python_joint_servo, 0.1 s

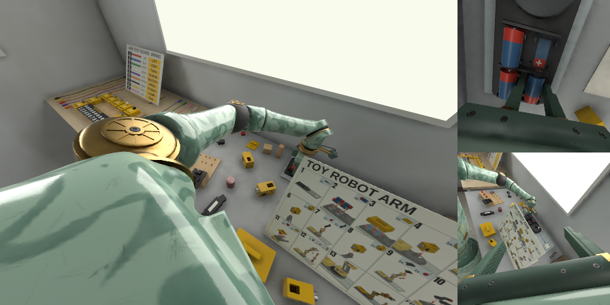R joints 106 58 -45 93 -86 106 -87, 479 -233 557, 22 82 -53, 91 3 42, 110. L joints 78 37 -82 68 -133 93 -60, 592 284 37, 0 0 -100, -90 -44 0, 35. Torso joints 256. Base. Head 62 47. Camera 139 70 571, 33 60 -73, 88 -48 0
right.servo_j([1.851, 1.018, -0.789, 1.616, -1.504, 1.845, -1.511])
right.gripper.move(0.110)
left.servo_j([1.366, 0.641, -1.429, 1.183, -2.320, 1.623, -1.047])
left.gripper.move(0.035)
torso.move(0.256)
base.move(0.000, 0.000, 0.000)
head.move(1.075, 0.813)

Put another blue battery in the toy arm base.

right.servo_j([1.853, 1.019, -0.789, 1.616, -1.504, 1.846, -1.511])
left.servo_j([1.363, 0.641, -1.428, 1.183, -2.320, 1.619, -1.045])
left.gripper.move(0.040)
